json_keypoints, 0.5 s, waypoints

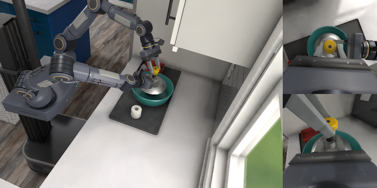R 651 53 127, 51 79 -36, 84 -54 0, 37. L 652 54 187, 44 -28 -85, -54 -84 0, 42. Base. Camera 705 -914 955, -8 70 -71, 97 21 10
{"right": {"points": [590.7, -41.4, 169.9, 627.3, 68.2, 126.9, 675.3, 37.4, 127.0]}, "left": {"points": [599.6, 87.7, 289.4, 635.4, 28.0, 186.8, 668.8, 80.0, 186.9]}, "base": [0.0, 0.0, 0.000]}

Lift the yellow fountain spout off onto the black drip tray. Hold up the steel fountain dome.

{"right": {"points": [590.8, -41.8, 163.5, 631.1, 64.5, 118.6, 670.7, 39.1, 118.5]}, "left": {"points": [600.3, 87.7, 302.7, 638.3, 32.0, 200.0, 666.5, 75.7, 200.0]}, "base": [0.1, 0.1, 0.000]}
